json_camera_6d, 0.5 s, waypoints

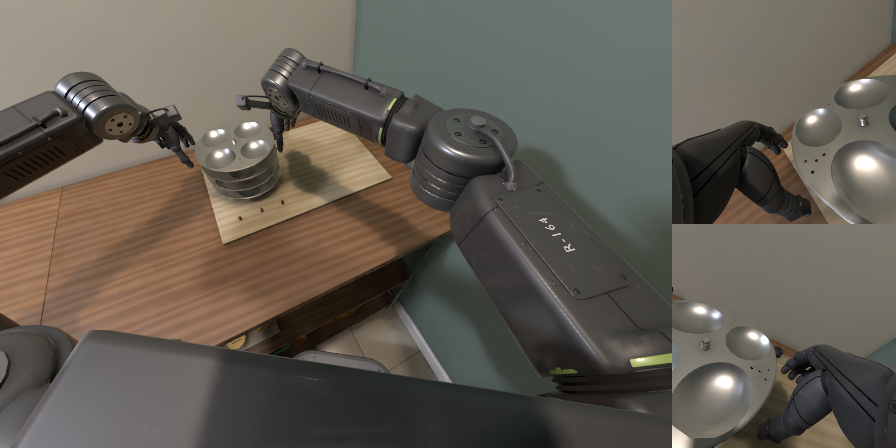R -138 -211 586, -17 57 80, -19 -82 54, 64, tips 12 1 105, 18 77 105, 3 77 105, -11 78 102, -23 77 91. L -340 -165 556, 16 49 85, 35 78 -52, 65, tips 13 -1 104, 20 -78 105, 6 -78 105, -8 -34 55, -18 -33 50. Base. Camera 501, 0 -55 -83
{"right": {"position": [-0.138, -0.211, 0.586], "rotation": [-0.967, 0.057, -0.250, -0.189, -0.817, 0.544], "gripper": 0.064, "thumb": [0.012, 0.001, 0.105], "index": [0.018, 0.077, 0.105], "middle": [0.003, 0.077, 0.105], "ring": [-0.011, 0.078, 0.102], "little": [-0.023, 0.077, 0.091]}, "left": {"position": [-0.340, -0.165, 0.556], "rotation": [0.923, -0.382, 0.044, 0.348, 0.781, -0.519], "gripper": 0.065, "thumb": [0.013, -0.001, 0.104], "index": [0.020, -0.078, 0.105], "middle": [0.006, -0.078, 0.105], "ring": [-0.008, -0.034, 0.055], "little": [-0.018, -0.033, 0.050]}, "base": [0.000, 0.000, 0.000]}

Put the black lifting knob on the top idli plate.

{"right": {"position": [-0.134, -0.214, 0.551], "rotation": [-0.967, 0.057, -0.250, -0.189, -0.817, 0.544], "gripper": 0.065, "thumb": [0.012, 0.001, 0.105], "index": [0.018, 0.077, 0.105], "middle": [0.003, 0.078, 0.105], "ring": [-0.010, 0.078, 0.102], "little": [-0.023, 0.079, 0.090]}, "left": {"position": [-0.334, -0.191, 0.538], "rotation": [0.930, -0.366, 0.047, 0.336, 0.786, -0.518], "gripper": 0.053, "thumb": [0.013, -0.007, 0.104], "index": [0.020, -0.071, 0.105], "middle": [0.006, -0.072, 0.105], "ring": [-0.008, -0.034, 0.055], "little": [-0.017, -0.033, 0.050]}, "base": [0.000, 0.000, 0.000]}
